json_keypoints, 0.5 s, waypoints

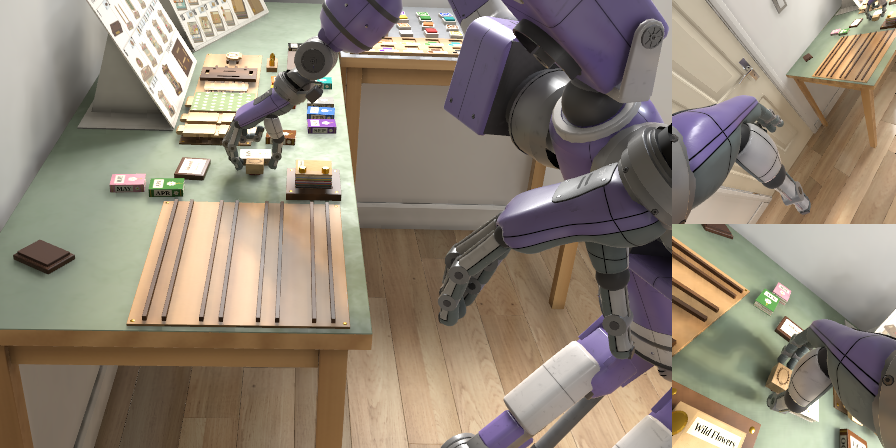R 349 -587 19, 0 0 -100, 94 -35 0, 45, tips 15 17 125, 24 77 126, 6 77 125, -10 40 66. L 421 340 323, 0 -1 -100, -67 75 0, 96, tips 15 12 123, 21 -106 124, 4 -106 125, -13 -107 122. Base. Camera 759 738 676, -35 -80 -49, -93 38 4
{"right": {"points": [348.8, -586.3, 139.4, 318.6, -575.0, 19.3, 379.4, -598.0, 19.5], "thumb": [15.4, 16.6, 124.6], "index": [23.6, 76.6, 125.6], "middle": [6.0, 76.7, 125.4], "ring": [-9.8, 40.4, 65.6]}, "left": {"points": [421.1, 341.1, 442.6, 381.9, 383.3, 322.4, 459.2, 296.9, 322.7], "thumb": [15.1, 12.0, 123.1], "index": [21.1, -105.7, 124.2], "middle": [4.0, -106.2, 125.3], "ring": [-12.5, -106.9, 121.5]}, "base": [0.0, 0.0, 0.000]}

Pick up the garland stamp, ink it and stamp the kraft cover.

{"right": {"points": [348.9, -586.0, 139.6, 326.5, -577.8, 19.5, 371.7, -594.9, 19.7], "thumb": [15.4, 25.2, 124.6], "index": [23.6, 65.8, 125.6], "middle": [6.0, 67.8, 125.4], "ring": [-9.8, 40.4, 65.2]}}
